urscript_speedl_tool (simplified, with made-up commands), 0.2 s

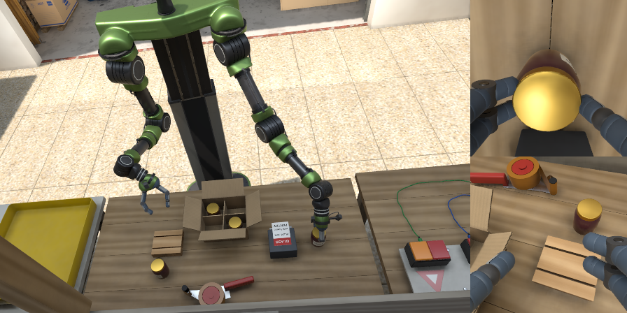R -480 1242 783, 28 68 -68, -92 0 -38, 60, tips 0 -39 146, 12 38 146, -12 38 147. L 209 1402 705, 0 100 0, -2 0 -100, 49, tips 0 33 144, 12 -33 146, -12 -33 146. Base. Camera 2273, -9 76 64, 99 12 0

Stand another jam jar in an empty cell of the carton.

right: speedl(in_tool([0.001, -0.002, 0.001, 0.00, 0.00, 0.00]), a=5)
right: rq_move(135)
right: set_thumb([0.000, 0.000, 0.000])
right: set_index([0.000, 0.000, 0.000])
right: set_middle([0.000, 0.000, 0.000])
left: speedl(in_tool([-0.001, 0.002, -0.174, 0.00, 0.00, 0.00]), a=5)
left: rq_move(187)
left: set_thumb([0.000, 0.000, 0.000])
left: set_index([0.000, 0.000, 0.000])
left: set_middle([0.000, 0.000, 0.000])
set_base([0.000, 0.000, 0.00])
